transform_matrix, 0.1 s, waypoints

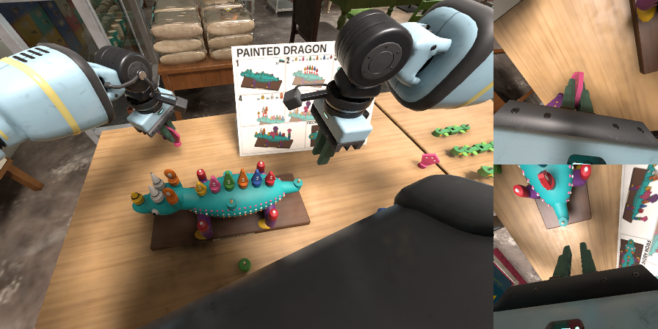R 382 -279 158, -1 -1 -100, 97 -24 -1, 18. L 643 12 89, 11 -14 -98, -62 76 -18, 5. Base. Camera 199 -29 474, 56 -24 -80, -39 -92 0
right matrix: 0.236 0.972 -0.007 0.382 0.972 -0.236 -0.007 -0.279 -0.009 -0.005 -1.000 0.158; gripper: 0.018
left matrix: -0.773 -0.625 0.112 0.643 -0.635 0.761 -0.136 0.012 0.000 -0.176 -0.984 0.089; gripper: 0.005
base: 0.000 0.000 0.000

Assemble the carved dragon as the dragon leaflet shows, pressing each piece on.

right matrix: 0.225 0.974 -0.003 0.381 0.974 -0.225 -0.003 -0.279 -0.004 -0.002 -1.000 0.158
left matrix: -0.792 -0.601 0.106 0.622 -0.610 0.780 -0.139 0.006 0.001 -0.174 -0.985 0.116; gripper: 0.000
